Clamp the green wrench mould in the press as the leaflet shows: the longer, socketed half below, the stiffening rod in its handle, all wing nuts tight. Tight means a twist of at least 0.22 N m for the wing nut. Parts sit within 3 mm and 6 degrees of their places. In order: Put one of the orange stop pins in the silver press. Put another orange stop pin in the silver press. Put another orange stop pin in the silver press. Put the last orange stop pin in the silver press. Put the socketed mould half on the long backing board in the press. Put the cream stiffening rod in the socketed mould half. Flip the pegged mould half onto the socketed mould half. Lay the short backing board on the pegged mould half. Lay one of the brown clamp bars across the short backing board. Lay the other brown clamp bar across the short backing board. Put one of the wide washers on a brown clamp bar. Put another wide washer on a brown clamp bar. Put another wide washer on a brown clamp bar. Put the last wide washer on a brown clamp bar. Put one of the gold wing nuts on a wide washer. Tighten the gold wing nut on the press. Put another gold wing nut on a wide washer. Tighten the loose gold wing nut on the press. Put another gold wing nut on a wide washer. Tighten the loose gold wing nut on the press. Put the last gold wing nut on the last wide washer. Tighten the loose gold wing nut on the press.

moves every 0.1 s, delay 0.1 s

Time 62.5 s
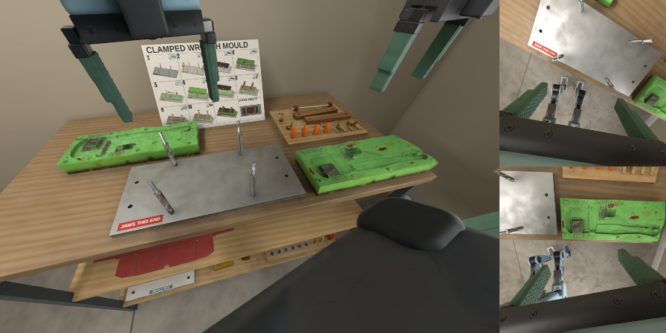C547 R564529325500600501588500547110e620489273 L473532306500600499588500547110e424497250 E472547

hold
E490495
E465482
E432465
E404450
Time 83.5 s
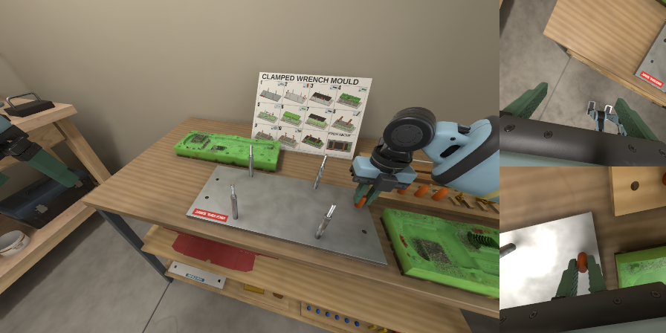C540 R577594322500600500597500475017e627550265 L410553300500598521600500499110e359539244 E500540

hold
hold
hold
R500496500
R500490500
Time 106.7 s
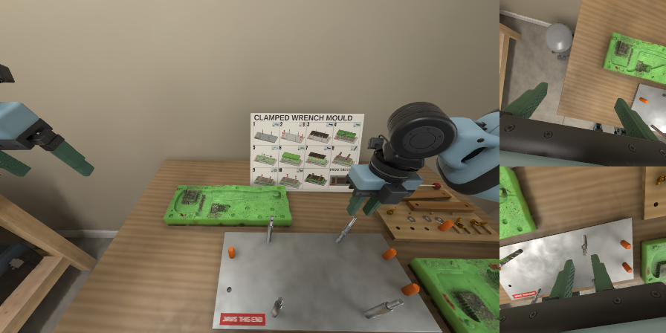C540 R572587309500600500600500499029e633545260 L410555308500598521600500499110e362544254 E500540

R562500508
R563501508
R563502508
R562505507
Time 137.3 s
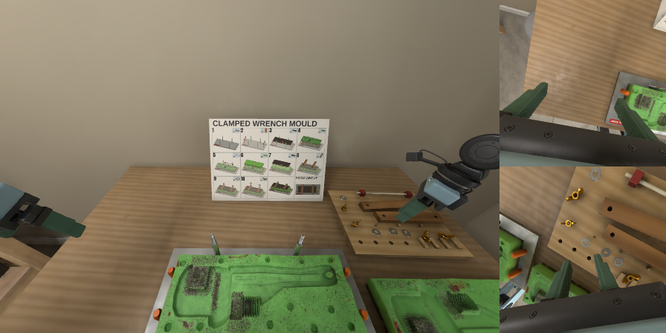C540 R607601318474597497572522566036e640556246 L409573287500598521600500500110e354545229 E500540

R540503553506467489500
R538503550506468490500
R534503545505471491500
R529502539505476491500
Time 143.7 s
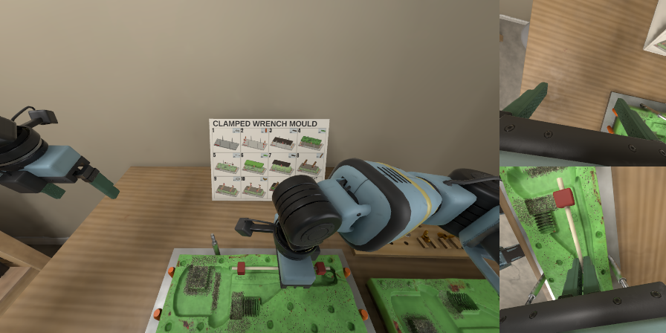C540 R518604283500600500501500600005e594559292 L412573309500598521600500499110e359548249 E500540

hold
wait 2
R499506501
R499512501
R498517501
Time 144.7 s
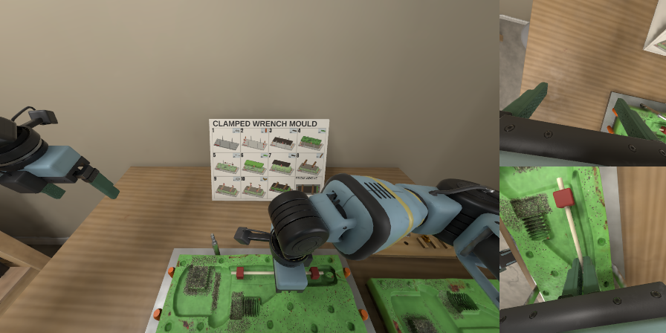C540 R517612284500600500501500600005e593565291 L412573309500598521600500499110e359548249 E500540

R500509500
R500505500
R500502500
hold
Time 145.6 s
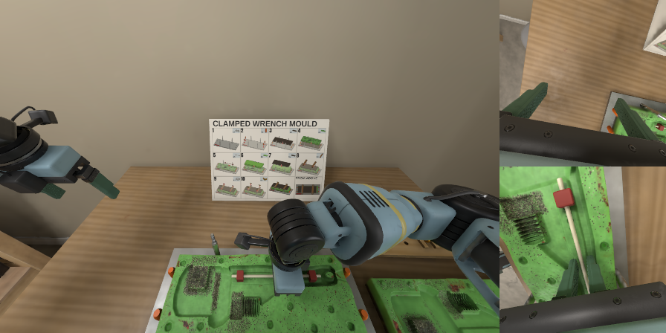C540 R517616284500600500501500600017e593567291 L412573309500598521600500499110e359548249 E500540

R500498500
R500492500
R500485500
R500477500
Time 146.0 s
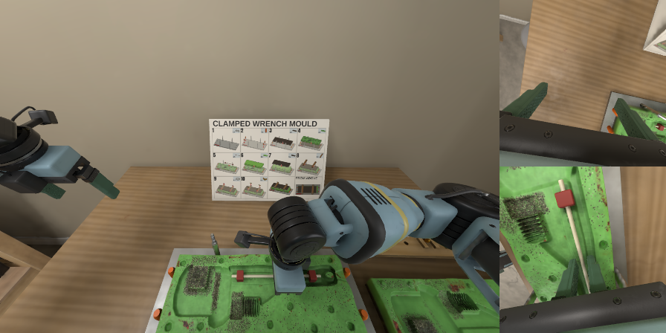C540 R517614284500600500501500600017e593566291 L412573309500598521600500499110e359548249 E500540

R500471500
R500474500
R500481501
R500490501
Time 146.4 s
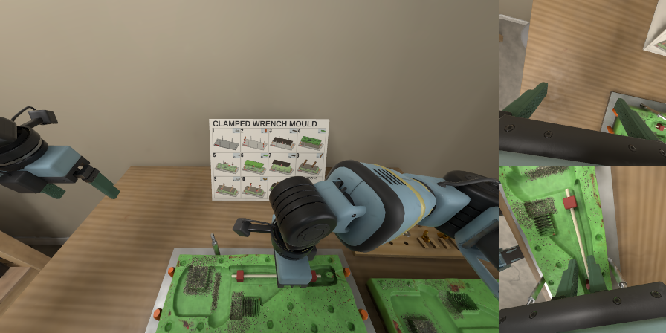C540 R517603284500600500501500600017e593561293 L412573309500598521600500499110e359548249 E500540

R500497500
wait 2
E493498
E472492
E441484
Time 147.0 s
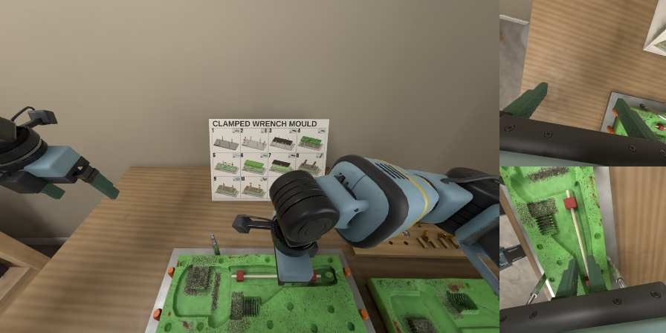C540 R517601284500600500500500600017e592559293 L412573309500598521600500499110e359548248 E500540

E409476
E381469
E362463
E353461
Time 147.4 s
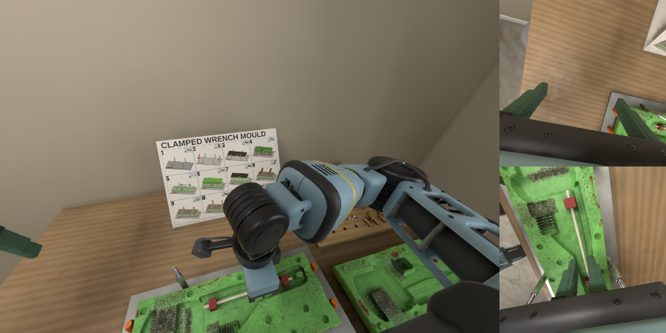C535 R497603286500600500468500595017e565561319 L390575275493598520595500532110e360550200 E481535

E358462
E374467
E401474
E435483
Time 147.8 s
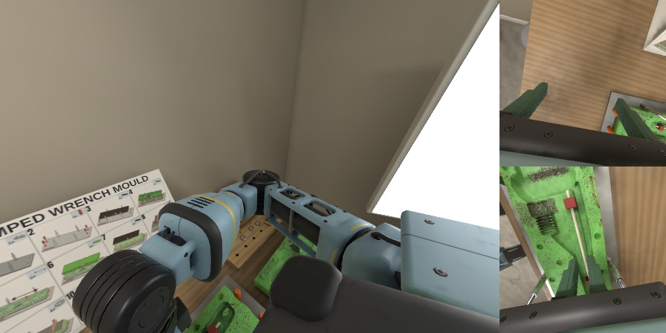C525 R464607273500600500419500558017e500565340 L383579202483598512558500581110e402554124 E445525

hold
hold
hold
hold
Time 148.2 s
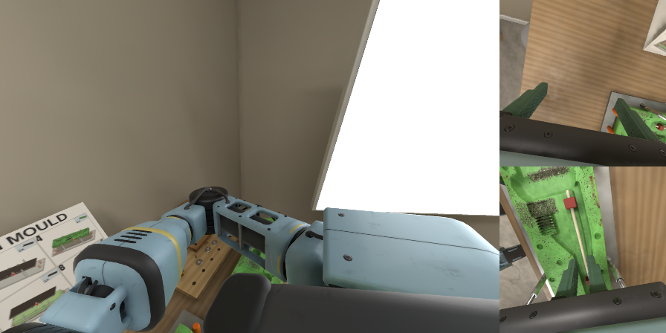C522 R454608264500600500408500539017e475566337 L391580176481598508539500592110e427555105 E432522

hold
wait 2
E509502
E530508
E561516
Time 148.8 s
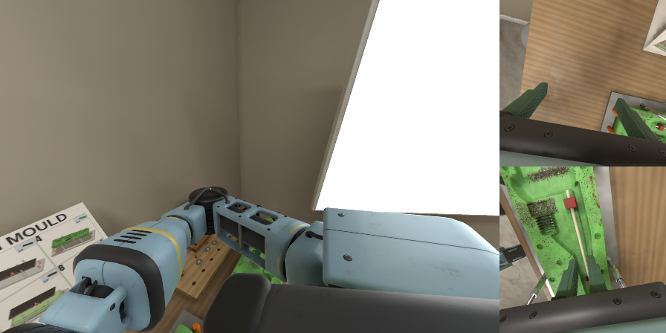C522 R455608265500600500408500540017e476566338 L391580178481598508540500592110e426555106 E433522

E594525
E622532
E640537
E647539
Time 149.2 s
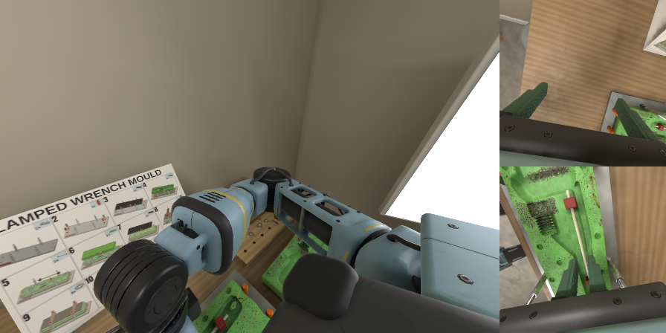C528 R474606279500600500432500573017e522564338 L380578226486598515573500568110e384553146 E457529

E641537
E624533
E597525
E562516
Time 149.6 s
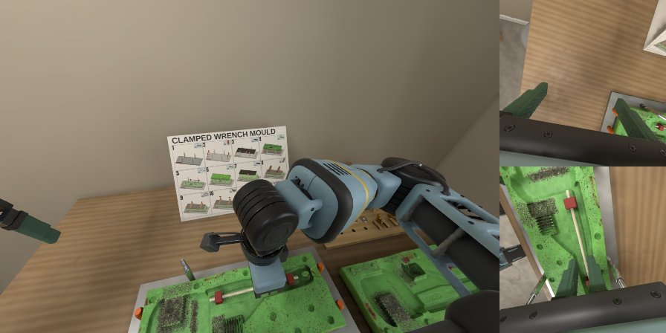C538 R508602285500600500485500599017e581560306 L400574294497598521599500515110e358549226 E491538

hold
hold
hold
hold
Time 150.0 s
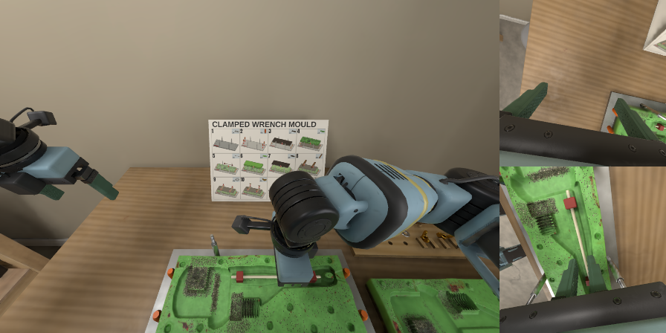C540 R517601284500600500501500600017e592559293 L412573309500598521600500499110e359548248 E500540

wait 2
R504495502500501500540
R509489505500503500540
R517480509500507500540
R525472512500510500540e527471490
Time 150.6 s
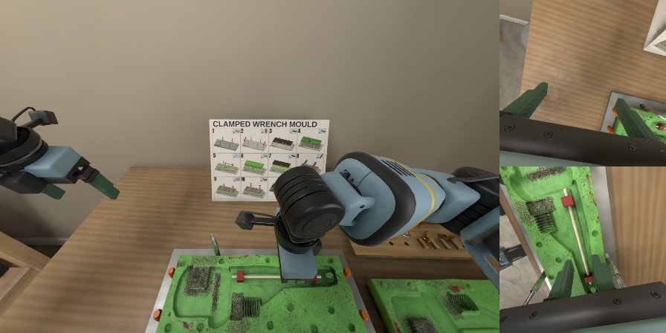C540 R519599285500600500503500600038e594558292 L412573309500598521600500499110e359548249 E500540

R535467514500513500540e536463483
R543467515500516499540e540472477
R550472513500518500529e542484470
R554478510500520500500
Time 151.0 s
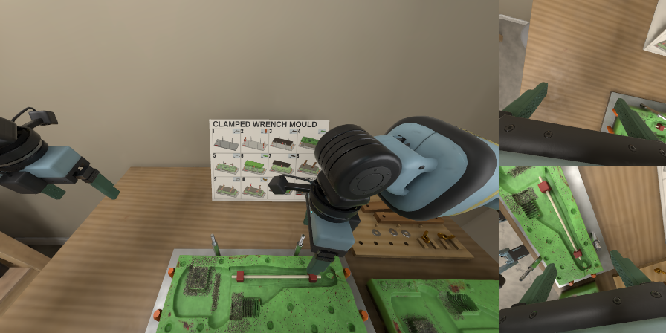C540 R534585291500600500522500597096e609546285 L412573309500598521600500499110e359548249 E500540

R557487505500521499500
R558494502500522499500
R559498499500522499500
R560499496500522500500
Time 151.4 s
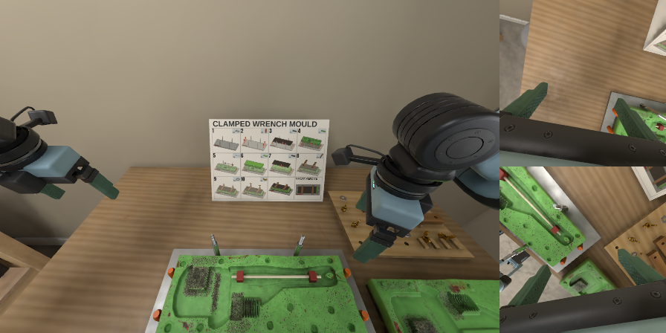C540 R558579293500600500552500585110e628544267 L412573309501598521600500499110e359548249 E500540

R559500491500522500500
R558500487500522499500
R557500484500521499500
R556500481500520499500
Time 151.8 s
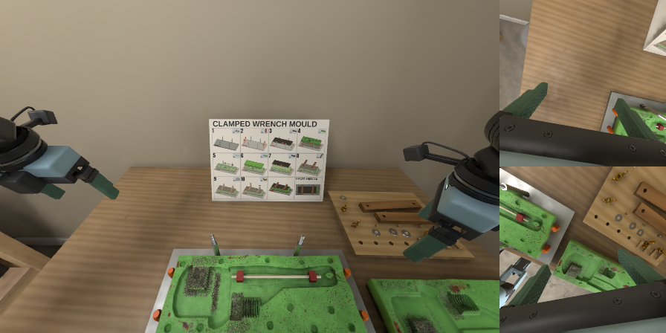C540 R585578289500600500578500563110e642545242 L412573309500598521600500499110e359548249 E500540

R555502478500520499500
R553506475500520500500
R551511473500519500500
R549517471499519499500e495500444
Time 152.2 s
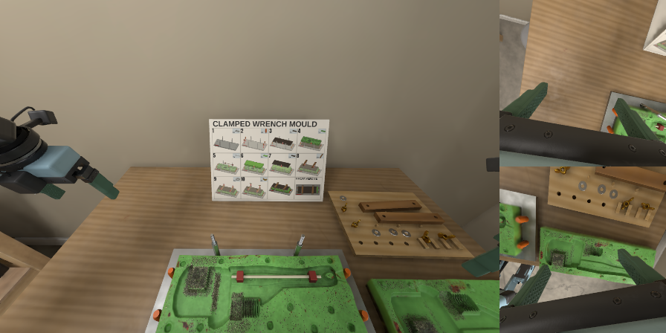C540 R609580279500600501593500536110e646545214 L412573309501598521600500499110e359548249 E500540

R546523469499517499500e491502448
R541527470500515500500e488499452
R534528472500513500500e488499460
R527526475500510499500
